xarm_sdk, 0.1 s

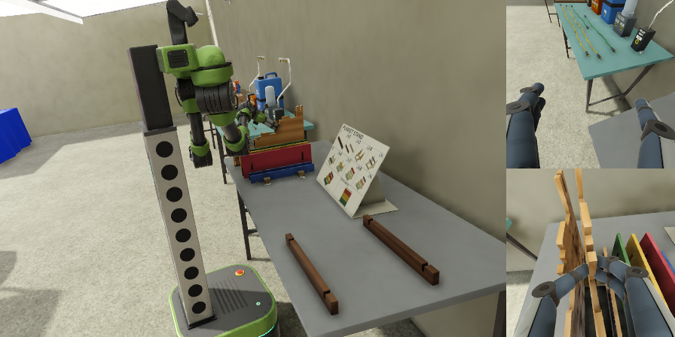R 547 359 211, 78 -11 -61, -15 -99 0, 2, tips 0 -8 144, 12 11 146, -12 11 146. L 279 649 272, 43 69 -58, 85 -53 0, 126, tips 0 75 145, 12 -74 147, -12 -74 147. Base. Camera -224 -1417 692, 30 89 -35, 92 -36 -12
right.set_servo_cartesian([546.9, 358.8, 211.4, -179.8, -52.1, -8.6])
right.set_gripper_position(16)
right.move_thumb(0.0, -8.3, 143.9)
right.move_index(11.5, 11.1, 146.2)
right.move_middle(-11.5, 11.1, 146.3)
left.set_servo_cartesian([278.6, 649.0, 271.8, 179.9, -54.7, 58.1])
left.set_gripper_position(850)
left.move_thumb(0.0, 75.2, 145.4)
left.move_index(11.5, -74.1, 146.5)
left.move_middle(-11.5, -74.1, 146.5)
base.move(0.0, 0.0, 0.0)

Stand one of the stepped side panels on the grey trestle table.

right.set_servo_cartesian([546.3, 359.2, 217.1, -179.8, -52.1, -8.6])
right.set_gripper_position(0)
right.move_thumb(0.0, 17.7, 127.9)
right.move_index(11.5, -12.4, 134.6)
right.move_middle(-11.5, -12.9, 133.3)
left.set_servo_cartesian([278.5, 649.0, 271.7, 180.0, -54.8, 58.1])
base.move(-0.1, 0.0, 0.0)
